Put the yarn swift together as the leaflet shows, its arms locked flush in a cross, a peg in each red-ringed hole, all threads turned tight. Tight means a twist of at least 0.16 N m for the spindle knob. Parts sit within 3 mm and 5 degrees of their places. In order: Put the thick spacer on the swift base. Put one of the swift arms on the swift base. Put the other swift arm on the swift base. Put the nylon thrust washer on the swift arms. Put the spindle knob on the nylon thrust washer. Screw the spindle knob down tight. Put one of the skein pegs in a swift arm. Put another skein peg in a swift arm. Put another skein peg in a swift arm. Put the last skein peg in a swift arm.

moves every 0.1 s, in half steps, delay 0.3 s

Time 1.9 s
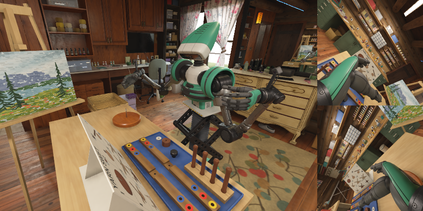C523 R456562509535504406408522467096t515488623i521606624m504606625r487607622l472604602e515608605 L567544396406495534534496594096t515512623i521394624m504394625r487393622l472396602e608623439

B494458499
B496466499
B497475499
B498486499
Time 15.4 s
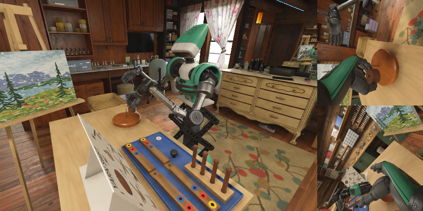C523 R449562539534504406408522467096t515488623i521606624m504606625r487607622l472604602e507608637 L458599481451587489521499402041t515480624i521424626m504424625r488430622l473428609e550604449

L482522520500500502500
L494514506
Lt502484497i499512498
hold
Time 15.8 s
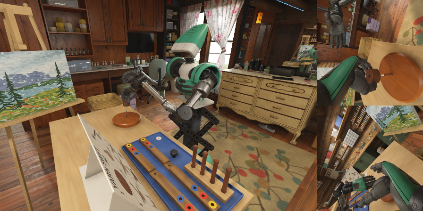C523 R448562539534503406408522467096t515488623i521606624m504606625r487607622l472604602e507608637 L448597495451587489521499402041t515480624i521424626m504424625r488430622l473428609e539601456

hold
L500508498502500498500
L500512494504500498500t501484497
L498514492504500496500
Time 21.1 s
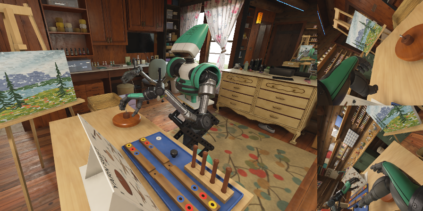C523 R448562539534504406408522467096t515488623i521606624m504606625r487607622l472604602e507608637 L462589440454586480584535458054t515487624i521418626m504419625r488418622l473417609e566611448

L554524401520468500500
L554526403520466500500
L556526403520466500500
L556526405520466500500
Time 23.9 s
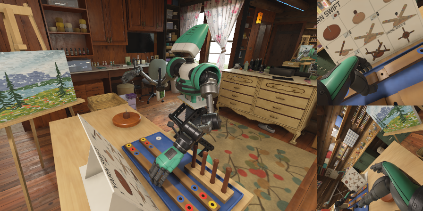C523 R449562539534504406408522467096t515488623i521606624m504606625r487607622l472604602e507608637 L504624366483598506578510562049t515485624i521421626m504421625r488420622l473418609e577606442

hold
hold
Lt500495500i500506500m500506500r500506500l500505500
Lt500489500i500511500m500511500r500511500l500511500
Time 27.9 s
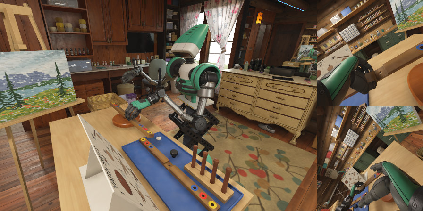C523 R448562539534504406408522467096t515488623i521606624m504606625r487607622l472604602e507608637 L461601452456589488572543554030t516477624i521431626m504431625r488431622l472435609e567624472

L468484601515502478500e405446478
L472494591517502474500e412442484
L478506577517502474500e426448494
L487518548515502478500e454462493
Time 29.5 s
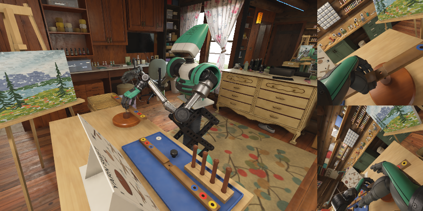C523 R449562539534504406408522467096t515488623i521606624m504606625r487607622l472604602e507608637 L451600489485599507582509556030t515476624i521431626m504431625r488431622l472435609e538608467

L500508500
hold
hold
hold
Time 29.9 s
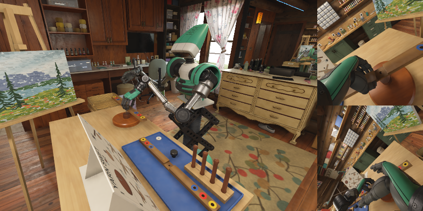C523 R448562539534504406408522467096t515488623i521606624m504606625r487607622l472604602e507608637 L451603489485599507582509556030t515476624i521431626m504431625r488431622l472435609e539609467

L502502500
L502504500498500500500
L502506502
L500508502
L500512500
L500514500
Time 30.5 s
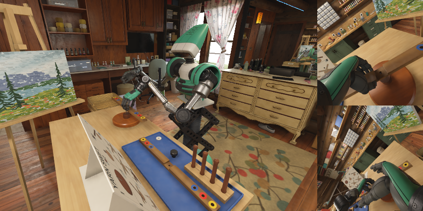C523 R448562539534504406408522467096t515488623i521606624m504606625r487607622l472604602e507608637 L451603489485599506582509556030t515476624i521431626m504431625r488431622l472435609e540609467

L500518500
L500522500
L500526500
L500526502
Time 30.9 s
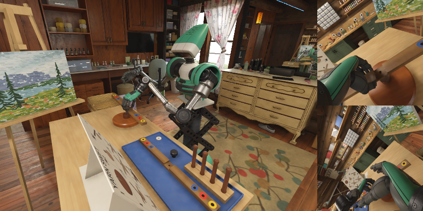C523 R449562539534504406408522467096t515488623i521606624m504606625r487607622l472604602e507608637 L451605489484599506582509556030t515476624i521431626m504431625r488431622l472435609e541610467

L500526502
L500526502
hold
L498526502
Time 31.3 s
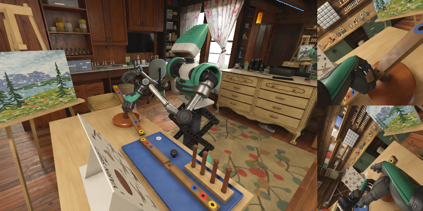C523 R449562539534504406408522467096t515488623i521606624m504606625r487607622l472604602e507608637 L451608489484598506582510557030t514476624i522431626m504431626r488433621l472435609e542611467

Lt504470490m500510497
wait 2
L498524502498500494500
L498522502494500490500
L496520502492500488500
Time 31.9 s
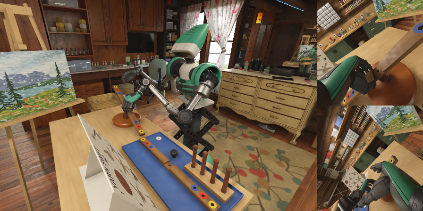C523 R449562539534504406408522467096t515488623i521606624m504606625r487607622l472604602e507608637 L451608489483598506582511556030t515476624i522431626m504431626r488432621l472435609e543611466

L496518504492500488500
L496516504492500488500e482482496
L496516502492500488500e480478490
L496514502492502488500e480476488
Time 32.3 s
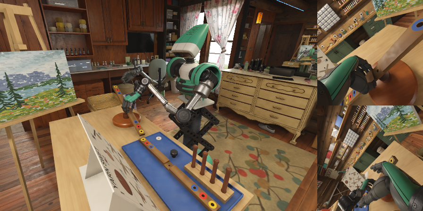C523 R449562539534504406408522467096t515488623i521606624m504606625r487607622l472604602e507608637 L451608489488599501582510556030t515476624i522431626m504431626r488433621l472435609e541610467

L496512502490500488500e480478492
L496510502490500488500e480480498
L498508502492500490500e482482502
L498508504492500490500e482482500
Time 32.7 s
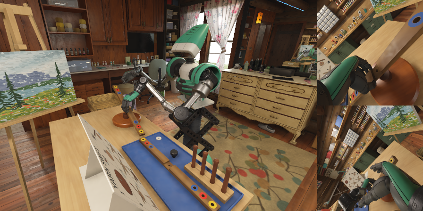C523 R449562539534504406408522467096t515488623i521606624m504606625r487607622l472604602e507608637 L451608489495600494583508555030t515476624i522431626m503431626r488434621l472435609e537606465

L496506502490500490500e480476498
L496504502490500490500
L498504502490502490500e480474496
L498504502490502490500e478472493
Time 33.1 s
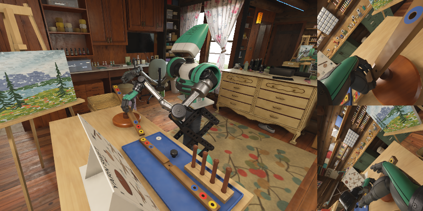C523 R449562539534504406408522467096t515488623i521606624m504606625r487607622l472604602e507608637 L451608489501599488583506555030t515476624i522431626m503430626r488434621l472435609e534603465

L498502502490500490500
L498502502492500490500m501511496r500502500e480472500
L498500502492500490500
hold
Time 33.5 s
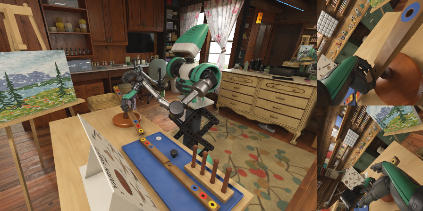C523 R449562539534504406408522467096t515488623i521606624m504606625r487607622l472604602e507608637 L451608489507598480584505554030t514476624i522431626m503430626r488435621l472435609e530598464

Lr500502500
Le494492496
hold
Lr500502500
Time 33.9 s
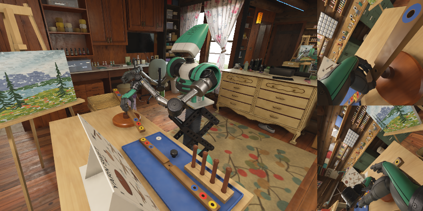C523 R449562539534504406408522467096t515488623i521606624m504606625r487607622l472604602e507608637 L451607489512596476584503554030t514476624i522431626m504430626r488437621l472435609e527594464

L498502500498500498500
L498498502492498494500e484472498
L496492504486496490500r500502499e470430485
L494492504480496486500e459392479
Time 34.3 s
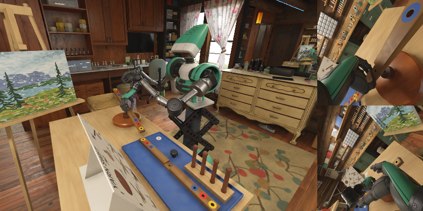C523 R449562539534504406408522467096t515488623i521606624m504606625r487607622l472604602e507608637 L451607489512596476584503554030t514476624i522431626m504430626r488439621l472435609e527594464

L492494500478494485500e458384491
L494494498476492485500e462400513
L496494498478494485500t504470490r500499501e471420525
L498494498488496490500
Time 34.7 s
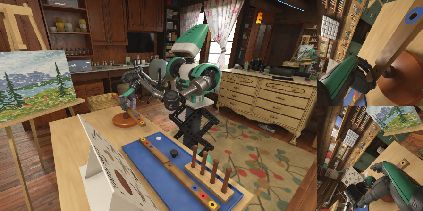C523 R449562539534504406408522467096t515488623i521606624m504606625r487607622l472604602e507608637 L450606490519592467584503555030t515476624i522431626m504430626r488441620l472435609e522581461

L498498500
Lt502471490
hold
hold
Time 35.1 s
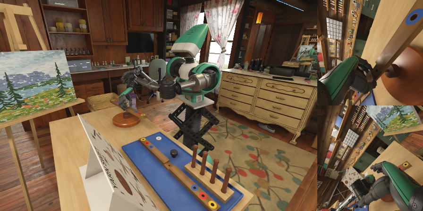C523 R448562539534503406408522467096t515488623i521606624m504606625r487607622l472604602e507608637 L450604489530584454581503558030t516476624i522431626m504431626r488441620l472435609e516566465

L502504500502502502500t502472491m500510496e502488490
L502506500506504502500e506484484
L502508500508506504500
L502506498508506504500e508488482
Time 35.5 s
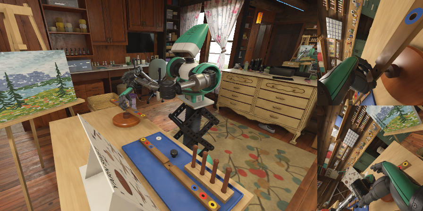C523 R448562539534503406408522467096t515488623i521606624m504606625r487607622l472604602e507608637 L450604489530584455581503558030t516476624i522431626m504431626r488441620l472435609e516566465

L502508498508506502500
L502506500508504502500
hold
hold
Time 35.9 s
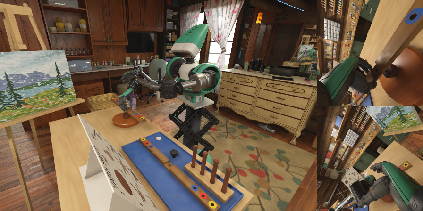C523 R448562539534504406408522467096t515488623i521606624m504606625r487607622l472604602e507608637 L450606489526587458583502555030t516476624i522431626m504430626r488441620l472435609e517564462

hold
L500502500500500502500
L500504500
L502508500
L502510500
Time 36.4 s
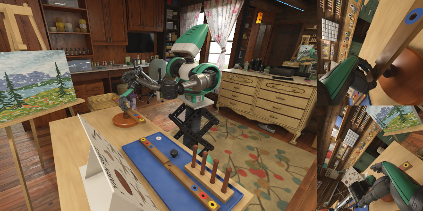C523 R448562539534504406408522467096t515488623i521606624m504606625r487607622l472604602e507608637 L450606489525588460584500554030t516476624i522431626m504430626r488441620l472435609e518564460

L500512500
L500512500
L500514500t501472491i498518495r500497501
L500514500
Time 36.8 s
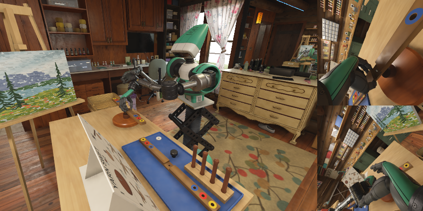C523 R448562539534504406408522467096t515488623i521606624m504606625r487607622l472604602e507608637 L450608489524588460584501554030t516476624i522431626m504430626r488441620l472435609e518565460

L500518500
L502520502
L502520500
L500516500t501474491r500499501
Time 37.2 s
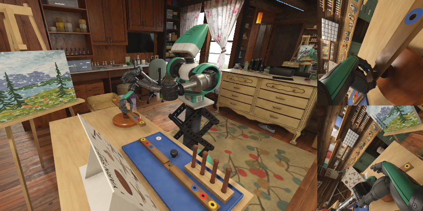C523 R448562539534504406408522467096t515488623i521606624m504606625r487607622l472604602e507608637 L450611489524588460584501554030t515475624i521430626m504430626r488441620l472435609e518566460

Lr500498501
Lt501475492
Lt501473491i500519494r500499501
hold
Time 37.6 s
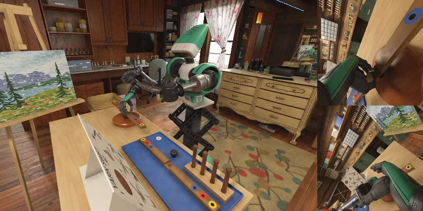C523 R448562539534504406408522467096t515488623i521606624m504606625r487607622l472604602e507608637 L450614489524588460584501554030t515475624i521430626m504430626r488441620l472435609e518568460

L500502500t501479494i499514496m500508497
Lt500493498i499505499m500503499
Lt500501500i499499500m500499500r500499500l500499500
Lt500501500i500498500m500499500r500498500l500498500
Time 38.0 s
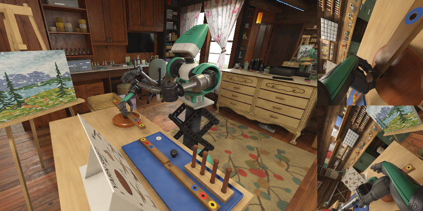C523 R448562539534504406408522467096t515488623i521606624m504606625r487607622l472604602e507608637 L450614489524588460584501554030t515475624i522431626m504430626r488441621l472435609e518568460

Lt500501500i500498500m500498500r500497500l500497500
Lt500502500i500498500m500498500r500496500l500497500
Lt500505500i500495500m500495500r500491500l500493500
Lt500510500i500491499m500490499r500486501l500485500
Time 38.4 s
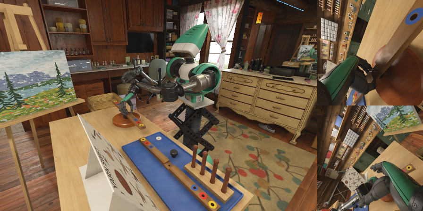C523 R449562539534504406408522467096t515488623i521606624m504606625r487607622l472604602e507608637 L450614489524588460584501554035t515478624i521428626m504428626r488440620l472434609e518568460

Lt500508500m500493499l500486500
Li500496499r500488501
Lt500501500i500499500
hold
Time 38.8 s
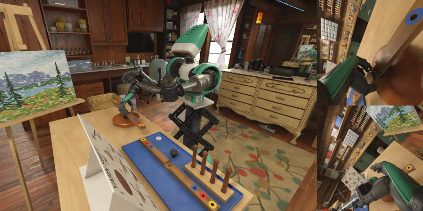C523 R449562539534504406408522467096t515488623i521606624m504606625r487607622l472604602e507608637 L450614489524588460584501554048t515485624i521422626m504421626r488428621l472422610e518568460

hold
hold
L508488492t501501500m500499500r500499500l500499500
L515472478
L529462453e527472453
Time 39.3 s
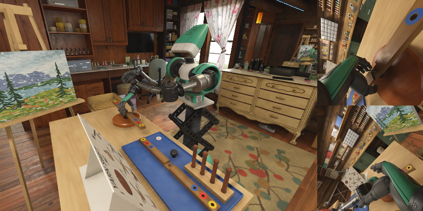C523 R449562539534504406408522467096t515488623i521606624m504606625r487607622l472604602e507608637 L450614489524588460584501554053t514487624i521419625m504419625r488419622l473417609e518568460

L540462431
L550468415498498498500
L556478409
L556484405
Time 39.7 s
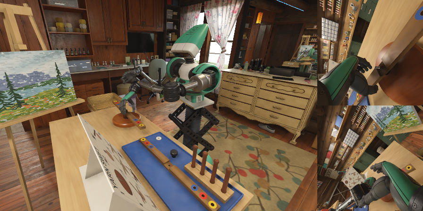C523 R448562539534503406408522467096t515488623i521606624m504606625r487607622l472604602e507608637 L453609484524588460584501554054t515488624i521419625m503419625r488419622l473416609e521566455

L556490403e580486434
L554496403498498498500e581482442
L556498405e585486450
L556502405e587490458
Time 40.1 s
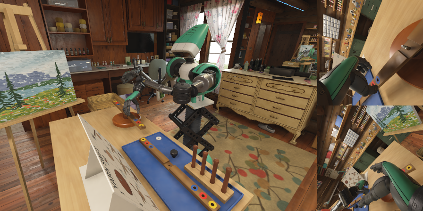C523 R448562539534503406408522467096t515488623i521606624m504606625r487607622l472604602e507608637 L464604465525588459584502554054t515488624i521419625m503419625r488419622l473416609e535563439

L556506403500498498500
L556510403
L556512403498498498500
L556512405498496498500
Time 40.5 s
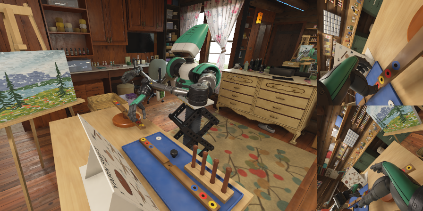C523 R448562539534504406408522467096t515488623i521606624m504606625r487607622l472604602e507608637 L475603444525588459584502555054t515488624i521419625m503419625r488419622l473416609e553561428

L558514407498496498500
L560512409498498498500
L564512410
L564518414
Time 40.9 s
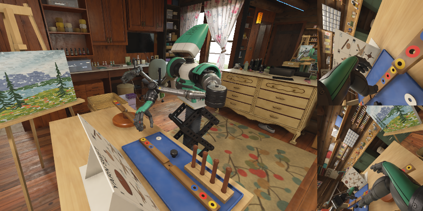C523 R449562539534504406408522467096t515488623i521606624m504606625r487607622l472604602e507608637 L487605424527587459583501556054t515488624i521419625m503419625r488419622l473416609e572561422

L560524425498498500500
L543532449
L523534471
L510524490500500498500
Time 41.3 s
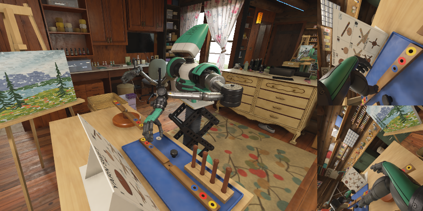C523 R449562539534504406408522467096t515488623i521606624m504606625r487607622l472604602e507608637 L500607405528586458582500557054t515488624i521419625m503419625r488419622l473416609e590559422

L502510498
hold
hold
L500514500500498500500t500498500i500502500m501502500r500502500l500502500
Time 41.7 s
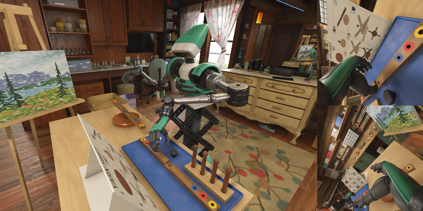C523 R449562539534504406408522467096t515488623i521606624m504606625r487607622l472604602e507608637 L506613397529586458582500557054t515488624i521419625m503419625r488419622l473416609e596559423

L498528498t500495500m501501500
L498544498500498500500t500498500i500501500m500502500
L498552500500496500500
L498548500
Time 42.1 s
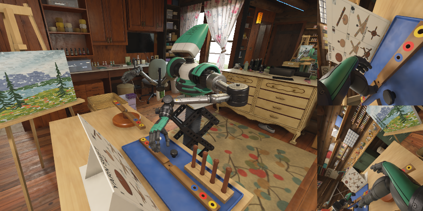C523 R449562539534504406408522467096t515488623i521606624m504606625r487607622l472604602e507608637 L506614397530586458582500558054t515488624i521419625m504419625r488419622l473416609e596559423

L500540500
L500530500
L500522500
L500512500
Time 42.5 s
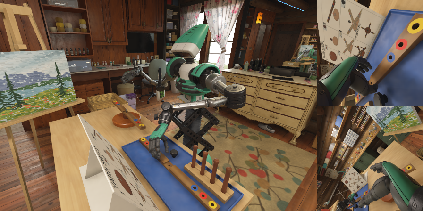C523 R449562539534504406408522467096t515488623i521606624m504606625r487607622l472604602e507608637 L505623397531586459580500560050t515485624i521421625m504421625r488420622l473418609e593561423

hold
hold
hold
Lt500498500i500503500m500503500r500503500l500502500
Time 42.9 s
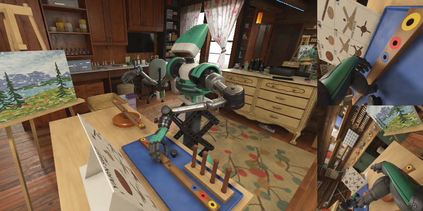C523 R449562539534504406408522467096t515488623i521606624m504606625r487607622l472604602e507608637 L505627397531586459580500560050t515485624i521421625m504421625r488420622l473418609e592562423

Lt500492500i500508500m500508500r500508500l500508500
Lt500489500i500512500m500512500r500512500l500511500
Lt500489500i500512500m500512500r500512500l500511500
Lt500491500i500505500m500505500r500505500l500504500
Lt500500499i500501500m500501500r500504500l500505500
L502504500500500500500t501488497i500506498m501504498
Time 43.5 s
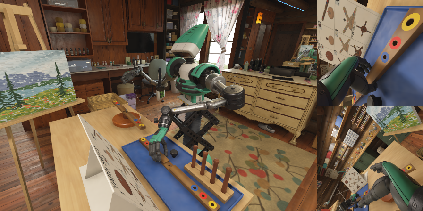C523 R449562539534504406408522467096t515488623i521606624m504606625r487607622l472604602e507608637 L505627397531586458580500560037t515479624i521427625m504428625r488428622l473425609e592562423

Lt502477493i500512497m501507497
Lt503469490i500516495m501510496
hold
Li500518495m500511496r500502500l500502500
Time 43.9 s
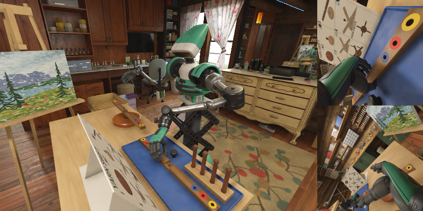C523 R449562539534504406408522467096t515488623i521606624m504606625r487607622l472604602e507608637 L505627397531586458580500560033t515478624i521430626m504430626r488435622l473432609e592562423

Lt502471490
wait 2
R502500500498500498500
R504492496494498494500
R508480492490496488500e488492500
R514470490484492480500e486486504
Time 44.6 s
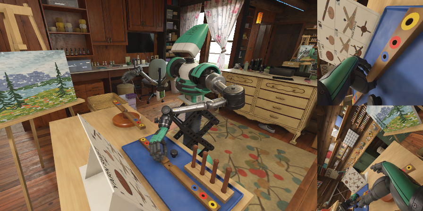C523 R449562539534503406408522467096t515488623i521606624m504606625r487607622l472604602e507608637 L505627397530586458580501560030t516475624i521431625m504430625r488437622l473435609e592562423

R518460490477490473500e484486504
R520450490473488467500e482486500
R522440487469484459500e478484501
R522432489465480449500e478480501
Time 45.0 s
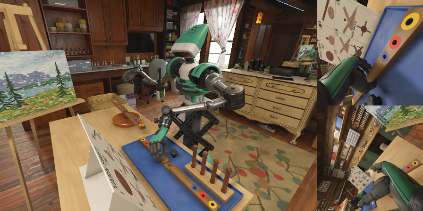C523 R451557537538490408412528461096t515488623i521606624m504606625r487607622l472604602e506607637 L505627397530586458580501560030t516475624i521431625m504430625r488437622l473435609e592562423

R520428494465476441500e476480501
R516424498462472433500e474476503
R510424502462468423500e474474503
R502424504464466415500e474472503
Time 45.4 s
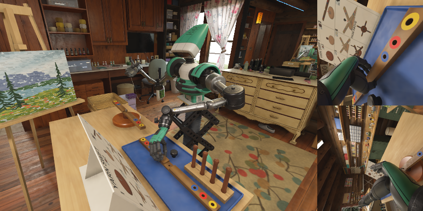C523 R455541535539456419430543443096t515488623i521606624m504606625r487607622l472604602e503605637 L505627397530586458580501560030t516475624i521431625m504430625r488437622l473435609e592562423

R494430506466462409500e474470503
R484438506468456403500e474468503
R474446505470452395500e474466505
R468458501471450391500e474462505
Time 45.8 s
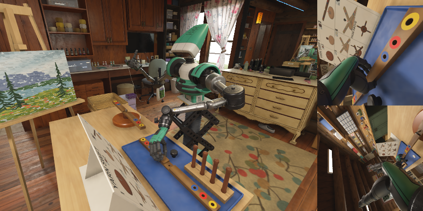C523 R456523536518419444475552418096t515488623i521606624m504606625r487607622l472604602e498600638 L505627397530586458580501560030t516475624i521431625m504430625r488437622l473435609e592562423

R462474497475450387500
R458488491477448381500
R458502485477448379500
R460516481479448376500
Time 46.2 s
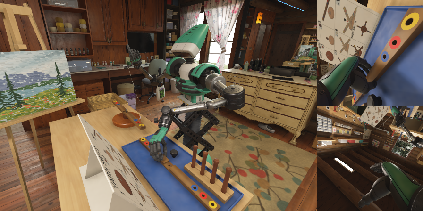C523 R448512538466414461539525411096t515488623i521606624m504606625r487607622l472604602e493594639 L505627397530586458580501560030t516475624i521431625m504430625r488437622l473435609e592562423

R463530477481450376500
R471540477481454374500
R481548476481458374500
R491554478483462376500
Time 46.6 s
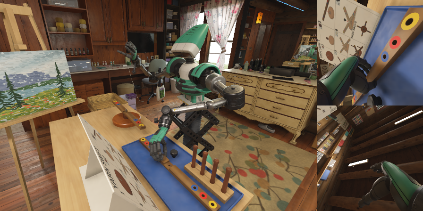C523 R438514534423461450564460434096t515488623i521606624m504606625r487607622l472604602e489586640 L505627397530586458580501560030t516475624i521431625m504430625r488437622l473435609e592562423

R500556480485468380500
R508556482487474382500
R514554486487478386500e496468508
R520550492489482392500e498464512
